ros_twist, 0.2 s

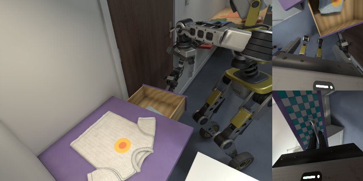R 410 -201 50, 72 50 -47, -39 -27 -88, 10. L 404 -10 333, 0 0 -100, 0 -100 0, 110. Base. Camera 792 572 719, -17 -80 -58, -94 31 -15

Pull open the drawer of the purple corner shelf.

right_twist: {linear: {x: -0.021, y: -0.014, z: 0.000}, angular: {x: 0.00, y: 0.00, z: 0.00}}
right_gripper: {position: 0.000}
left_twist: {linear: {x: 0.000, y: 0.000, z: 0.000}, angular: {x: 0.00, y: 0.00, z: 0.00}}
left_gripper: {position: 0.110}
cmd_vel: {linear: {x: 0.000, y: 0.000}, angular: {z: 0.00}}
